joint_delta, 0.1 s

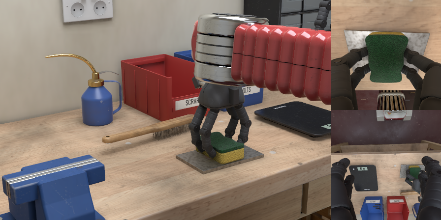R joints 120 32 -93 97 114 -98 -24, 473 -121 282, 0 0 -100, 0 100 0, 126, tips 18 -74 147, 18 74 147, -18 74 147, -18 -74 147. L joints 92 6 -97 50 -87 83 -48, 649 51 30, 1 0 -100, -3 -100 0, 52, tips 18 34 146, 18 -34 147, -18 -33 147, -18 34 147. Torso joints 432. Camera -183 748 459, 79 -53 -31, -56 -83 -1

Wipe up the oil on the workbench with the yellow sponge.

R500500500500500500500500 L501535499526499500491485t500497500i500504500m500504499r500496499
